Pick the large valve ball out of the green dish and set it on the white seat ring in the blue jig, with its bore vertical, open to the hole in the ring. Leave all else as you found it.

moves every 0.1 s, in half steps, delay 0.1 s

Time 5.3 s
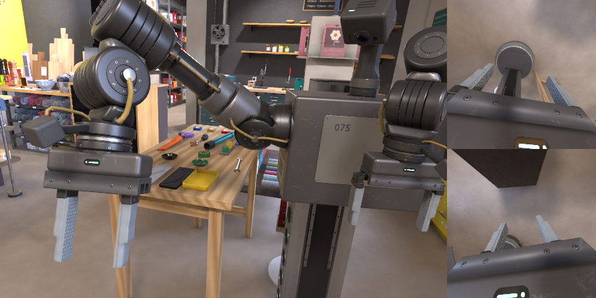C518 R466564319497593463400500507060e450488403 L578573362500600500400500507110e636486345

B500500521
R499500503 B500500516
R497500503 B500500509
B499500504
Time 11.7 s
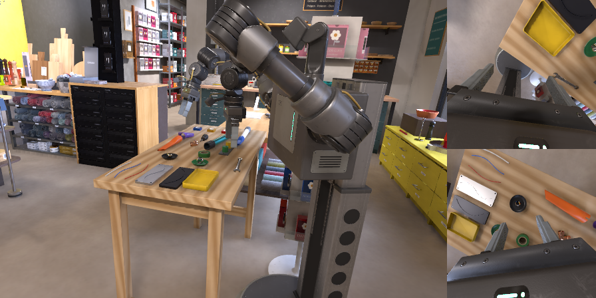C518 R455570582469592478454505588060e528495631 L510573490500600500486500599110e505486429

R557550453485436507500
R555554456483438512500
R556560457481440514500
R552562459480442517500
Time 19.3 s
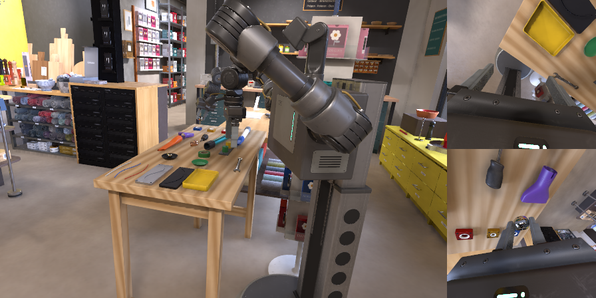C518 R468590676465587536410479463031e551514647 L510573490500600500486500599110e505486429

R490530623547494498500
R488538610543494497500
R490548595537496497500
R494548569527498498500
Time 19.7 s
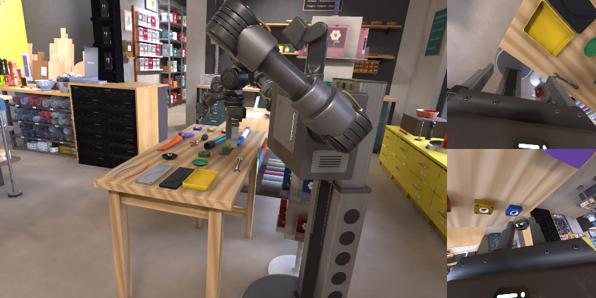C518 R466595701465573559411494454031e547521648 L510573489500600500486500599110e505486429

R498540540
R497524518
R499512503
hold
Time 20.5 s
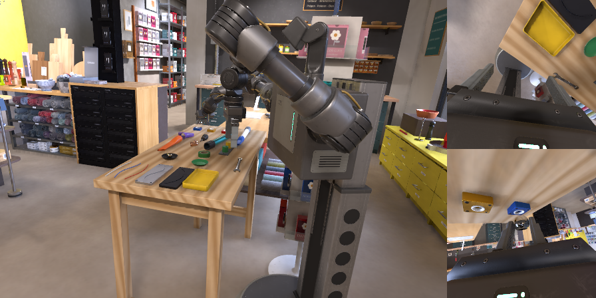C518 R465604712465566567412501453031e544531650 L510573490500600500486500599110e505486429

R488506529
R485510538
R483512541
R485514538503500501500
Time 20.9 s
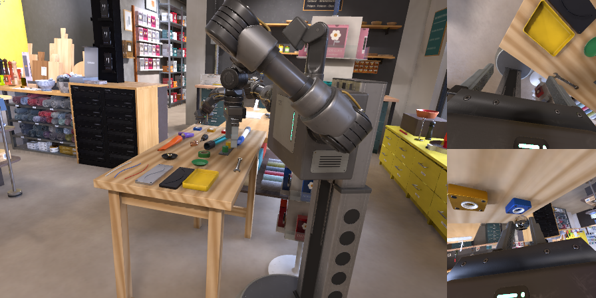C518 R462606718465566566412501453031e543538650 L510573490500600500486500599110e505486429

R489518531
R492522521
R495520512
R497518505
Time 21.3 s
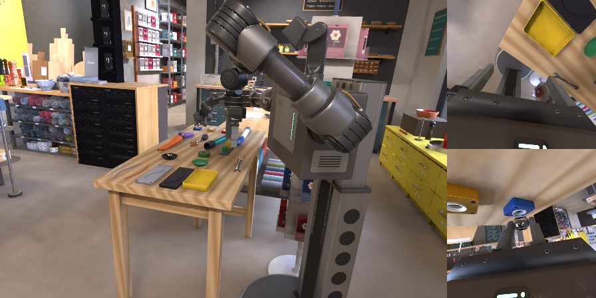C518 R460610724465565567412501453031e540552649 L510573490500600500486500599110e505486429

R500512500
R502508499
R502504499
R499506498
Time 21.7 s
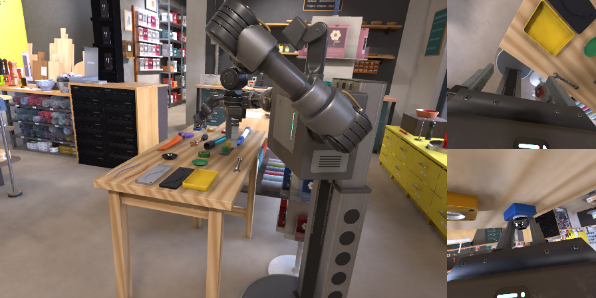C518 R460612724465565567412501453031e540554649 L510573490500600500486500599110e505486429

hold
hold
R500500500
hold
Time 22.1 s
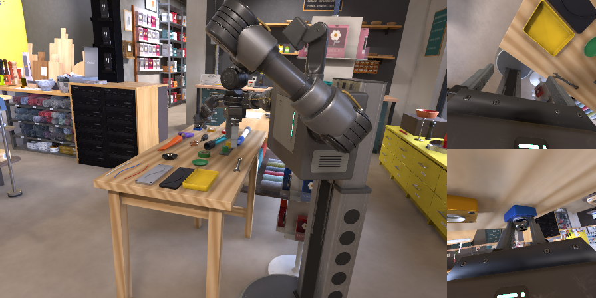C518 R460613724465565567412501453031e540555649 L510573490500600500486500599110e505486429

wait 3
R499502498
R499504498
R500506500
R500500500
hold
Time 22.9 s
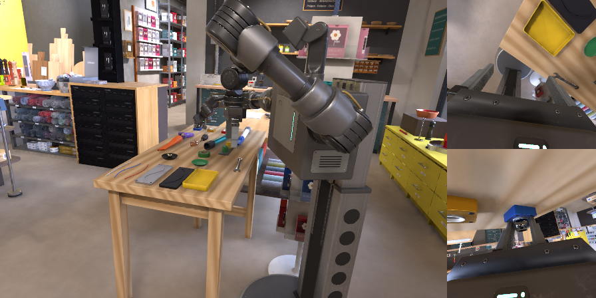C518 R460613724464565567412501453031e539555649 L510573489500600500486500599110e505486429

hold
hold
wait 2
R502500499500500500523
hold
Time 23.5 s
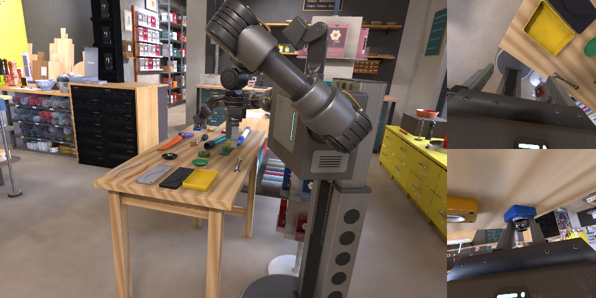C518 R460613724465565567412501453031e539555649 L510573489500600500486500599110e505486429

R502498499
hold
hold
hold
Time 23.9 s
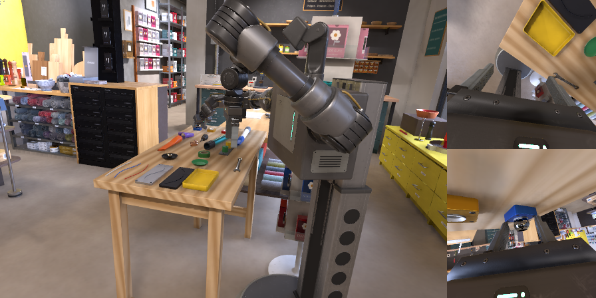C518 R460613724465565567412501453054e540554649 L510573490500600500486500599110e505486429

hold
R501490497
R503478495
R507456487
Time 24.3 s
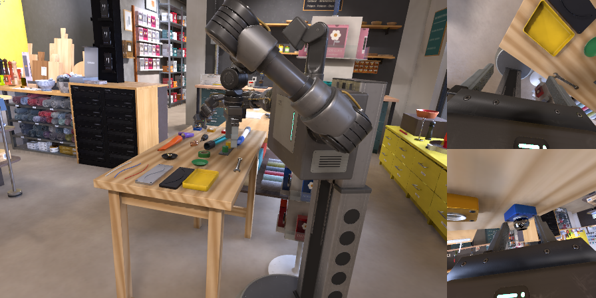C518 R460612724465565567412501453054e540554649 L510573490500600500486500599110e505486429

R511438480
R516424470
R518416463
R523418459
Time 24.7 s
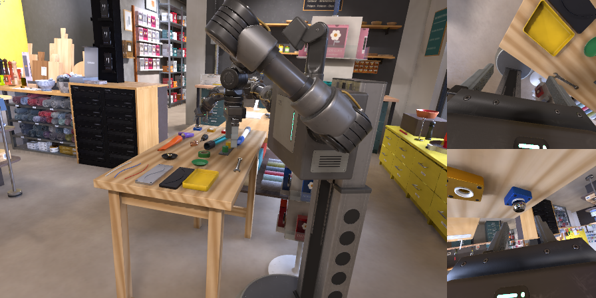C518 R462599719464565568412501453054e542539650 L510573490500600500486500599110e505486429

R522426462
R518444471
R511464482
R505484490
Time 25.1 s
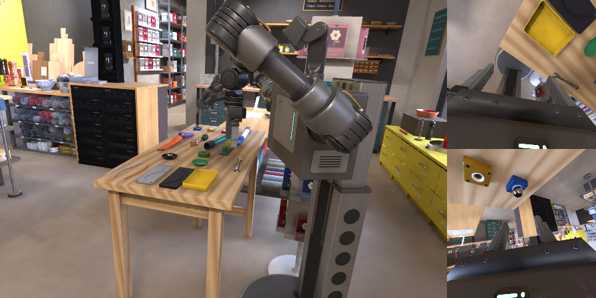C518 R466586712465565567412501453054e546520648 L510573489500600500486500599110e505486429

hold
hold
hold
hold
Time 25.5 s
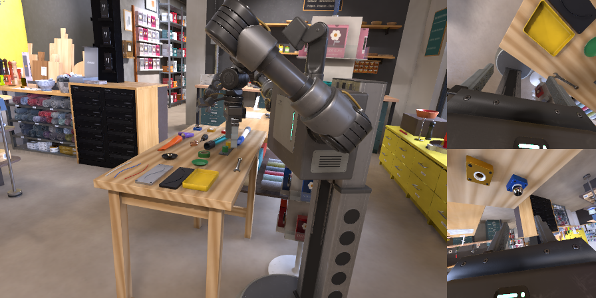C518 R467584712465565567412501453054e547517648 L510573490500600500486500599110e505486429

hold
hold
hold
hold
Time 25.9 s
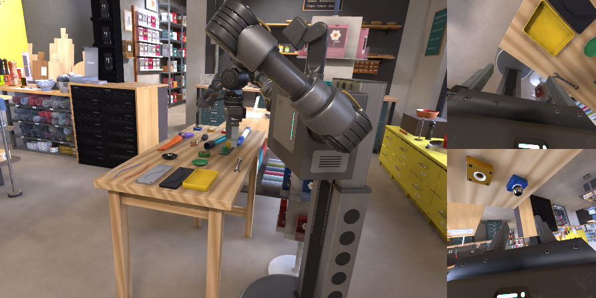C518 R467584712465565567412501453054e547518648 L510573490500600500486500599110e505486429

done
